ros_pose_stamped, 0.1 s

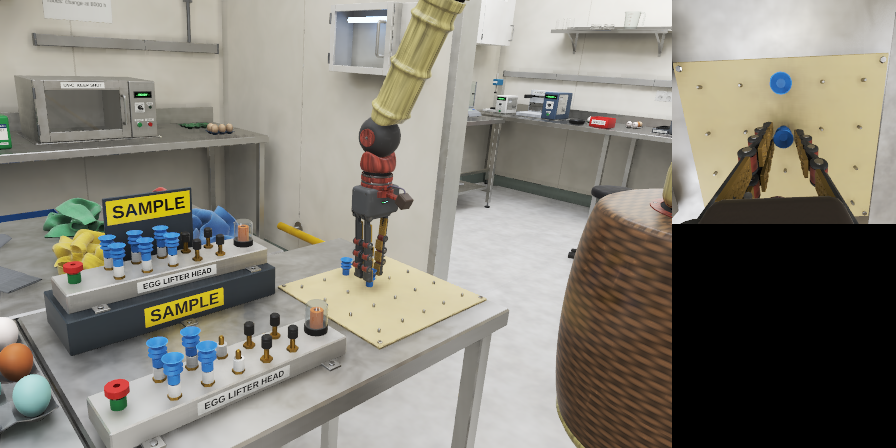R 596 104 898, -1 0 -100, 7 -100 0, 30. Base. Camera -159 793 1319, 75 -59 -31, -60 -80 5
pose: {position: {x: 0.5956, y: 0.1043, z: 0.8981}, orientation: {x: 0.999, y: 0.036, z: -0.004, w: 0.002}}
gripper: {position: 0.0303}
base: {forward: 0.0000, left: 0.0000, turn_left: 0.000}

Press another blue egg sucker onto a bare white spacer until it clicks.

gripper: {position: 0.0005}
